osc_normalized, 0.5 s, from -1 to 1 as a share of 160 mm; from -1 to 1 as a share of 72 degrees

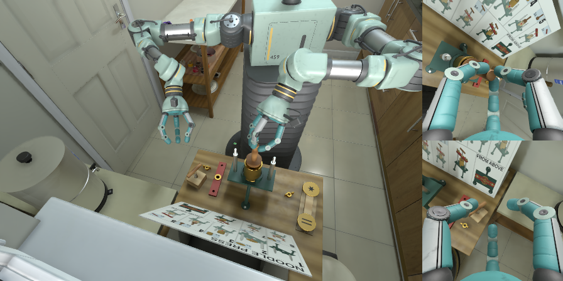R 455 -404 222, 76 8 -64, -11 -96 -25, 53, tips 0 -35 147, 30 17 147, -30 17 147. L 522 -144 279, 50 -43 -75, 59 -47 66, 13, tips 0 11 143, 15 -6 145, -15 -6 145. Base. Camera 904 -208 774, -62 -11 -77, -7 99 -8

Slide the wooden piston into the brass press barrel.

[0.000, 0.000, 0.000, 0.000, 0.000, 0.000, 0.25, 0.000, 0.000, 0.000, 0.000, 0.000, 0.000, 0.000, 0.000, 0.000, -0.003, 0.002, -0.300, 0.000, 0.000, 0.000, 1.00, 0.000, 0.003, 0.008, 0.000, 0.000, 0.000, 0.000, 0.000, 0.000, 0.000, 0.000, 0.000]
